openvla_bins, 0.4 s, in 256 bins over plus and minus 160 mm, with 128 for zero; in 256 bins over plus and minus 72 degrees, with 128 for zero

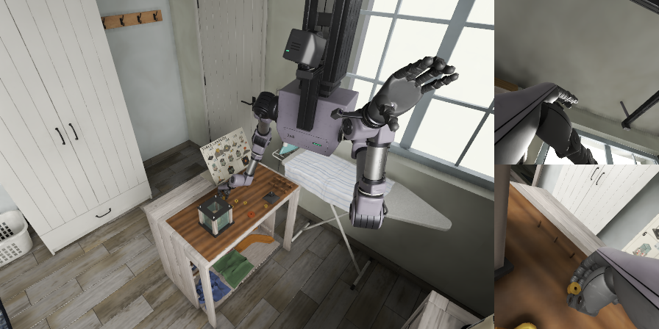R -158 224 1838, 0 79 61, -84 -34 43, 17, tips 15 31 124, 22 63 125, 5 62 125, -11 40 64, -27 37 57. L 295 -122 483, -10 38 -92, -35 85 39, 96, tips 15 12 123, 26 -105 124, 5 -106 125, -16 -106 122, -40 -102 103. Base. Camera 1322, 0 -79 -61

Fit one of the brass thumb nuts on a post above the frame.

127 107 112 128 128 128 5 128 128 128 128 127 128 128 127 128 128 128 125 128 128 126 128 128 128 128 128 128 255 128 128 128 128 128 128 128 128 128 128 128 128 128 128 128 128 128 128
